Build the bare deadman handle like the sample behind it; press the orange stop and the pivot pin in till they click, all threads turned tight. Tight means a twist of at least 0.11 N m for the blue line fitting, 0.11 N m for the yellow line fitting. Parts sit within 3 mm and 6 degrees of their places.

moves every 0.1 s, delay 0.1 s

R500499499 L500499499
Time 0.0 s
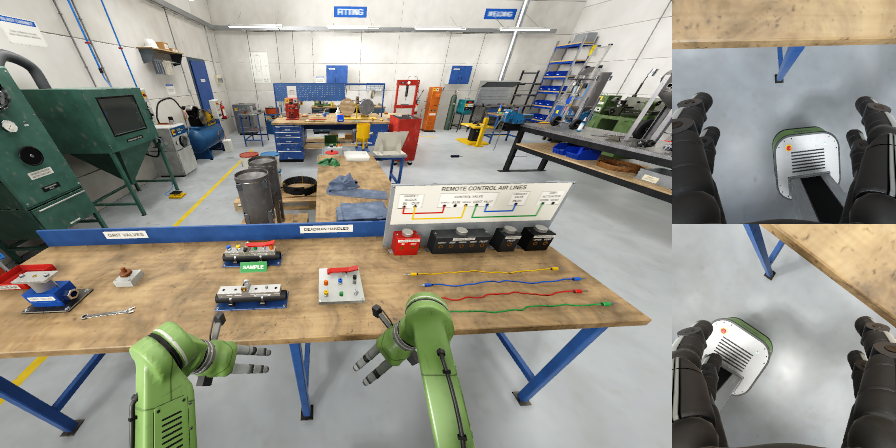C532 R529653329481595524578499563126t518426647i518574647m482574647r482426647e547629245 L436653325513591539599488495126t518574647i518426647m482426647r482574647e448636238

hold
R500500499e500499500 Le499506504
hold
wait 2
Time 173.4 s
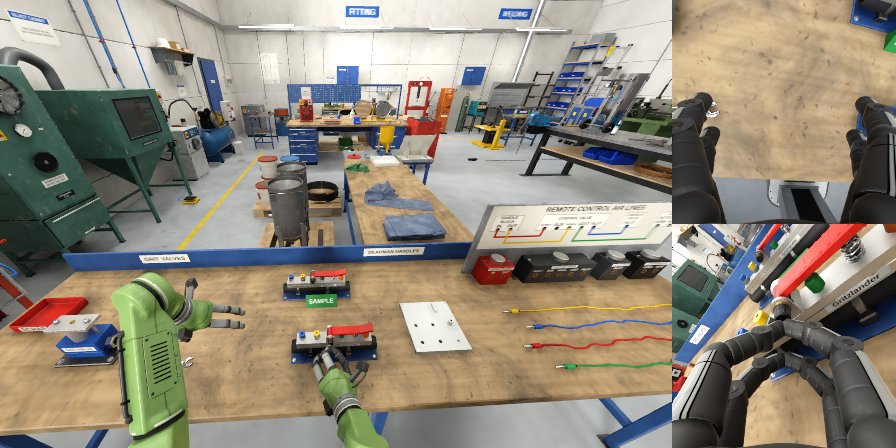C532 R493664335470532590571570499000t518495644i518505644m482506645r482495645e566644224 L415645345507592539598485516126t518574647i518426647m482426647r482574647e437629262

R501499497t501486503m500513502r500486502
Ri500513503
Ri500505500m500505500
Ri500502500
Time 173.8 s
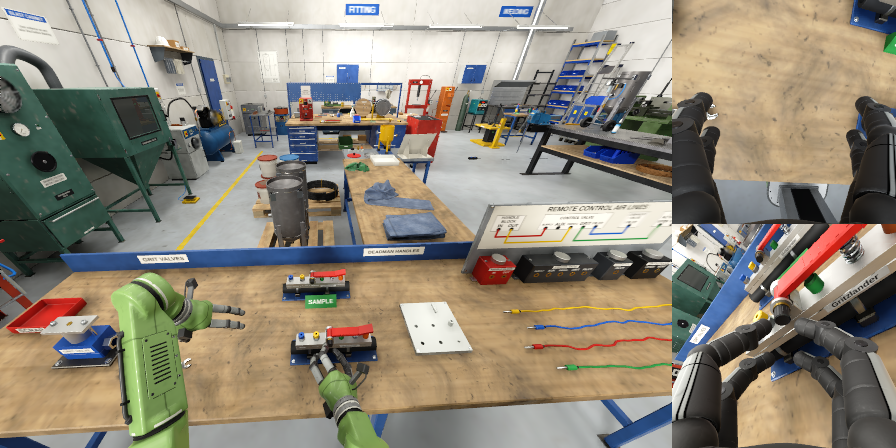C532 R493664333470532590571570499021t518481647i518519647m482518647r482482647e566644223 L414645344507592538598486516126t518574647i518426647m482426647r482574647e437629261

R500500502
R500500508
R500500510
R499499509
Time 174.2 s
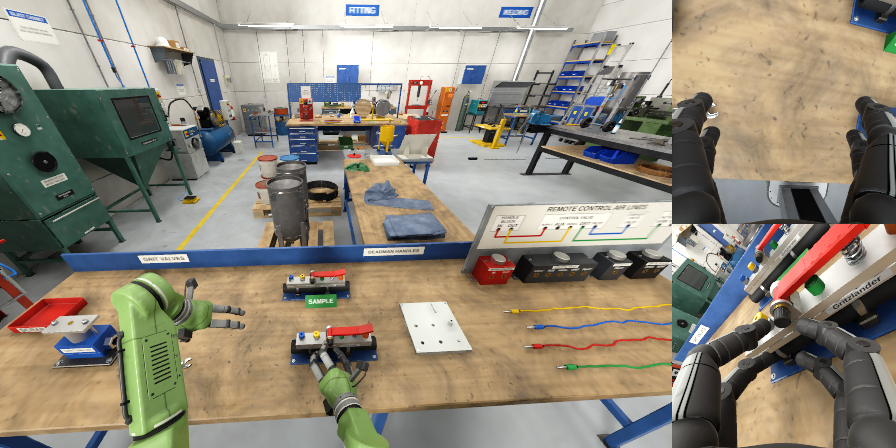C532 R492664336469532590571570499023t519481647i518519647m482519646r482481647e564644224 L414645345507592538598486516126t518574647i518426647m482426647r482574647e437629262

R500499506
hold
hold
hold
Rt500505500i500495500m500495500r500505500
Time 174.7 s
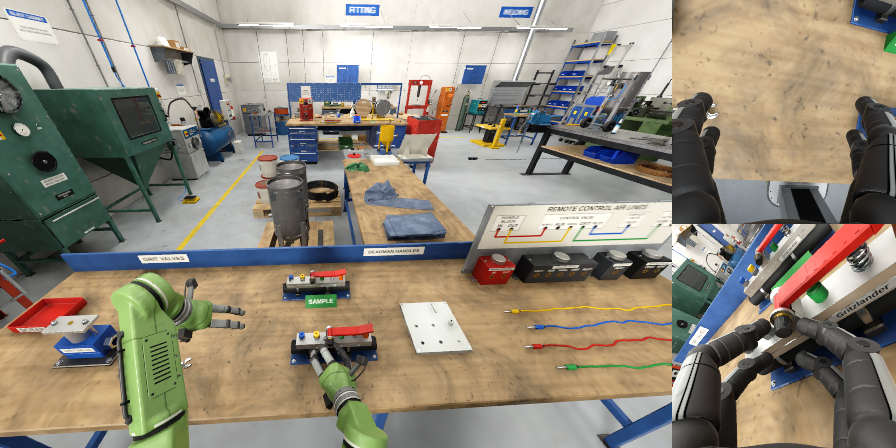C532 R492664338470532590571570499023t519481647i518519647m482519646r482481647e563644224 L414645344507592538598486516126t518574647i518426647m482426647r482574647e437629262

hold
R500499499t500505500i500495500r500505500
Rt500501500i500498499m500499500r500501500
Rt500504498i500493497m500496498r500504498
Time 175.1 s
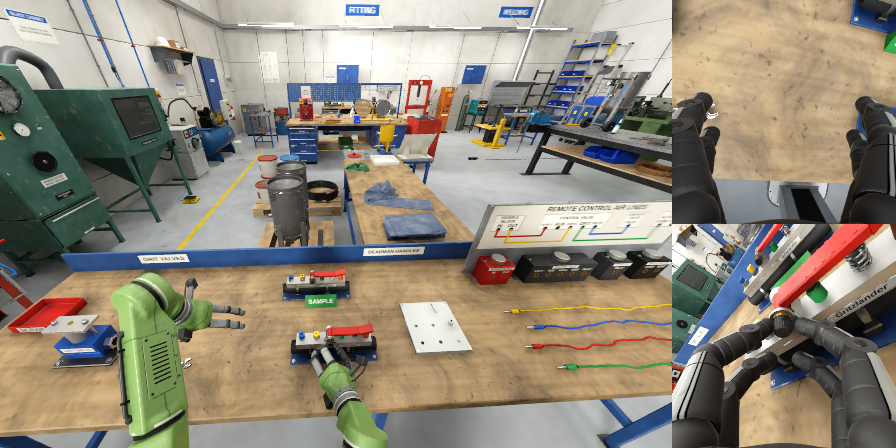C532 R492664338470532590571570499017t519485647i518518647m482515646r482486647e563644224 L414645345507592538598486516126t518574647i518426647m482426647r482574647e437629262

hold
Rt500504499i500494499m500496499r500505499
hold
Rr500502500
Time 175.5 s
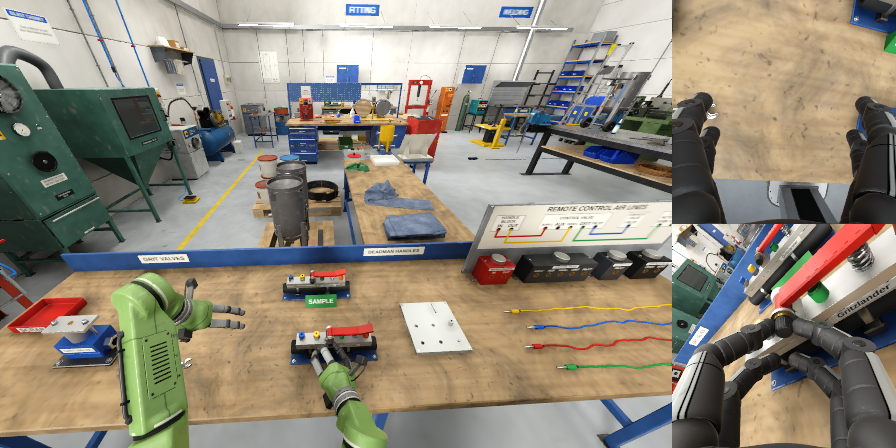C532 R492664338470532590571570499013t519486646i518515646m482512645r482489645e563644224 L414645345507592538598486516126t518574647i518426647m482426647r482574647e437629262

hold
R500500499
R500500498
R500500497
R501500496
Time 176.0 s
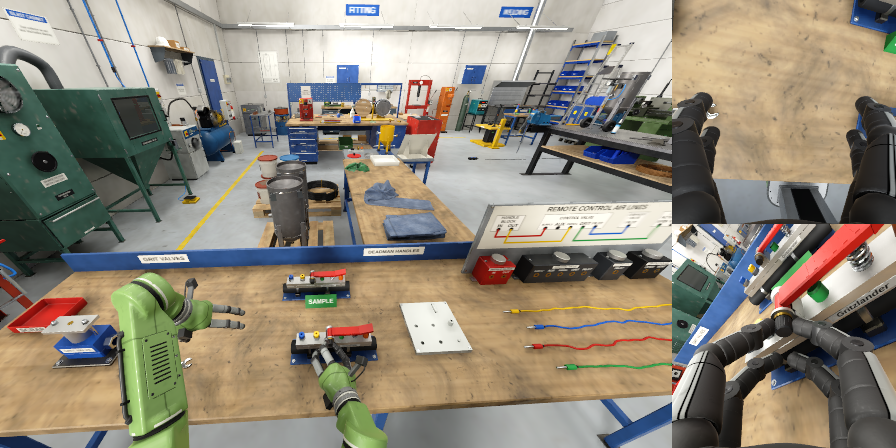C532 R492664338470532590571570499013t519486647i518514647m482510645r482491645e563644224 L414645345507592538598486516126t518574647i518426647m482426647r482574647e437629262

hold
hold
hold
R501499490t500502499i500498499
R501498481t500499500i500499500
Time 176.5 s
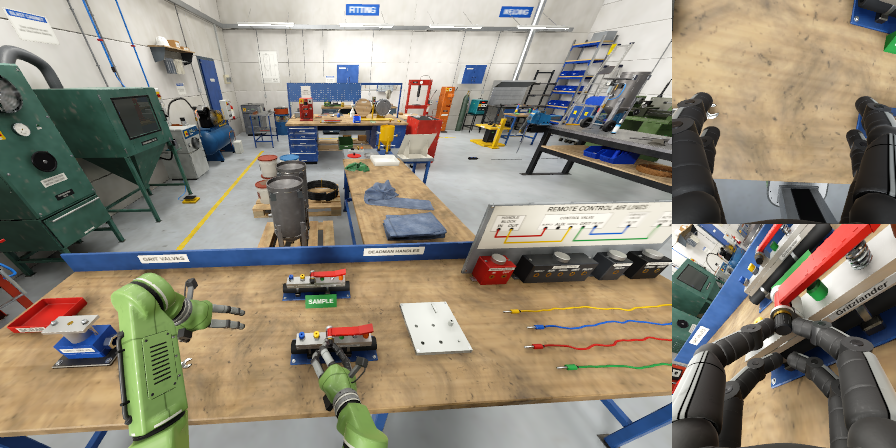C532 R492664337469532590571570499013t519486647i518514647m482510645r482491645e564644224 L414645344507592538598486516126t518574647i518426647m482426647r482574647e437629261

R502490476i500501500m500501500r500499500
R502479478t500496500i500505500m500505500r500494500
R501465482t500491500i500510500m500512501r500487501
R501455487t500487500i500514500m500517501r500483501
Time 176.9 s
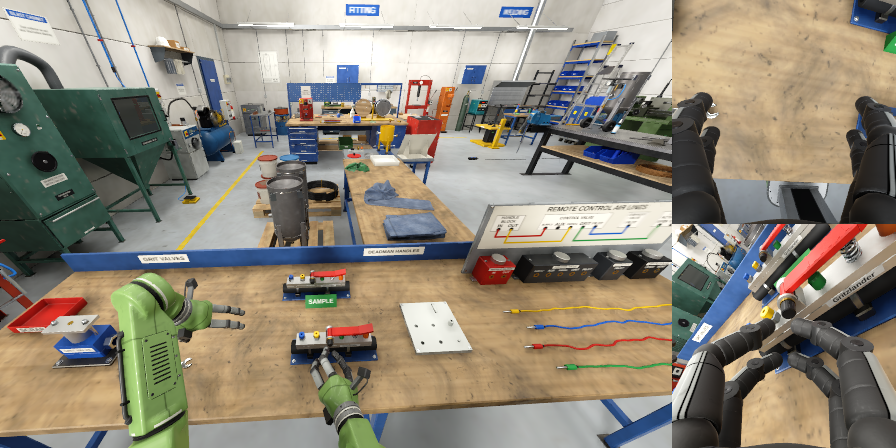C532 R493660329469532589571570499015t519484647i518515647m482512645r482490645e570642222 L414645344507592538598486516126t518574647i518426647m482426647r482574647e437629262

R500453491t500484500i500517500m500519501r500481501
R500457495t500485500i500515500m500517501r500482501
R500467497i500510500
R501478498
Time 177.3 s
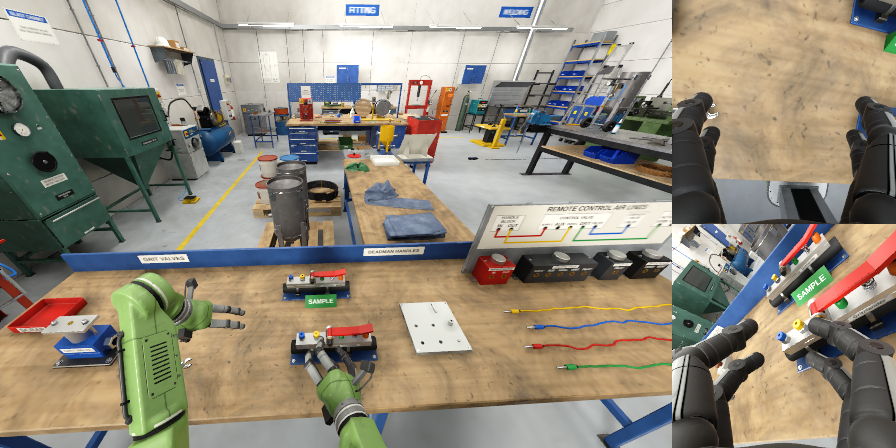C532 R493642325469533589571570499050t519466647i518533647m482532646r482469647e572638223 L414645345507592538598486516126t518574647i518426647m482426647r482574647e437629262

R501489498
hold
R500499499
hold
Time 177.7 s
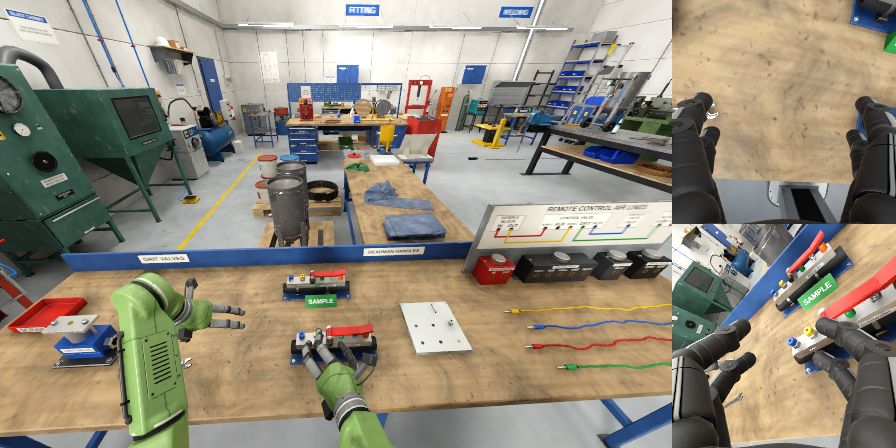C532 R493636325469533589571570499059t519462647i518537647m482537647r482462647e571637224 L414645345507592538598486516126t518574647i518426647m482426647r482574647e437629262

hold
hold
hold
hold
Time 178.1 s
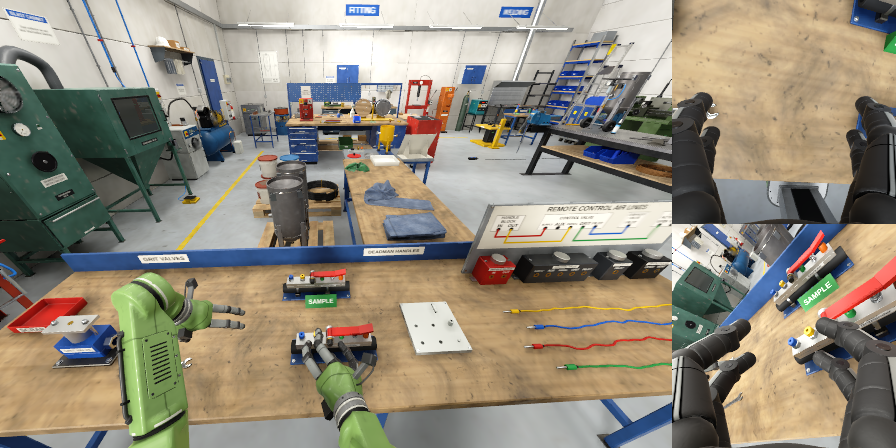C532 R493637325469532590571570499059t519462647i518537647m482537647r482462647e571638224 L414645345507592538598486516126t518574647i518426647m482426647r482574647e437629262

hold
hold
hold
hold
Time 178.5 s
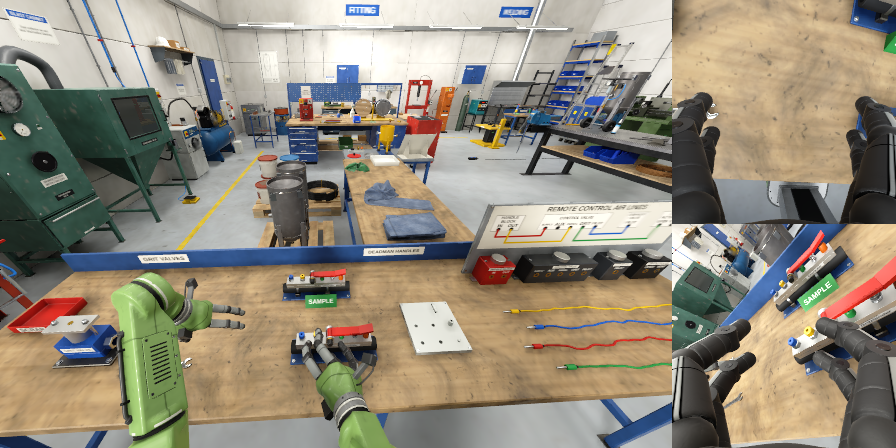C532 R493637325469532590571570499059t519462647i518537647m482537647r482462647e571638224 L414645345507592538598486516126t518574647i518426647m482426647r482574647e437629262

done
